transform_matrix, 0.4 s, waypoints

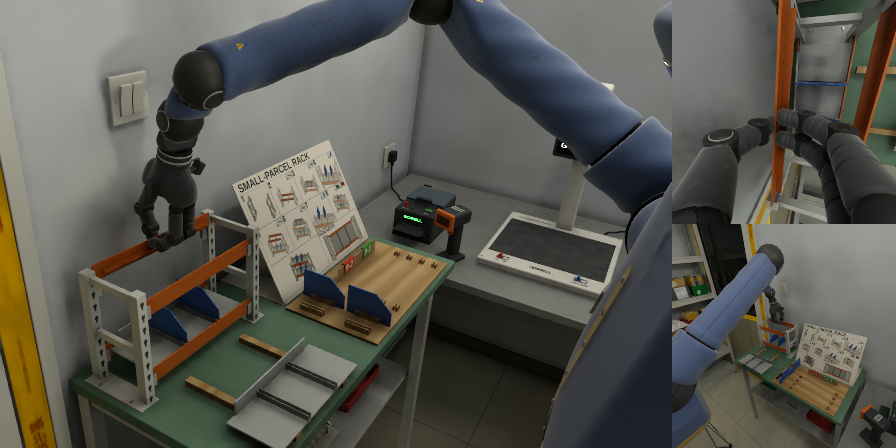R 919 74 223, 27 -1 -96, -96 3 -27, 0, tips 0 -18 179, 15 -1 168, -15 -1 168. Base. Camera 150 787 769, 43 -79 -44, -86 -50 6
matrix: -0.029 -0.963 0.269 0.919 -1.000 0.029 -0.006 0.074 -0.002 -0.269 -0.963 0.223; gripper: 0.000; thumb: 0.000 -0.018 0.179; index: 0.015 -0.001 0.168; middle: -0.015 -0.001 0.168
base: 0.000 0.000 0.000

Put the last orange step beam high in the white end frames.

matrix: 0.009 -0.964 0.267 0.924 -1.000 -0.008 0.004 0.073 -0.002 -0.267 -0.964 0.218; thumb: 0.000 0.008 0.166; index: 0.015 -0.014 0.160; middle: -0.015 -0.014 0.160
